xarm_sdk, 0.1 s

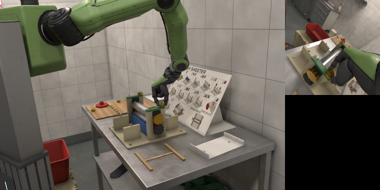R 401 -323 169, 5 -1 -100, 17 98 0, 5, tips 4 32 123, 21 60 126, 7 44 71, -10 41 62. Base. Camera -515 -911 533, 77 58 -28, 58 -81 -6
arm.set_servo_cartesian([401.0, -322.9, 169.5, -180.0, 2.9, 169.9])
arm.set_gripper_position(40)
arm.move_thumb(4.2, 32.4, 123.2)
arm.move_index(20.5, 59.8, 125.8)
arm.move_middle(6.7, 44.0, 71.0)
arm.move_ring(-9.9, 40.8, 62.4)
base.move(0.0, 0.0, 0.0)

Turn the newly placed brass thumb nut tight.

arm.set_servo_cartesian([399.1, -323.2, 170.1, -179.9, 2.9, 169.8])
arm.set_gripper_position(132)
arm.move_thumb(8.2, 23.4, 124.2)
arm.move_index(21.5, 64.8, 124.8)
arm.move_middle(6.6, 43.9, 70.6)
arm.move_ring(-9.9, 40.8, 62.1)
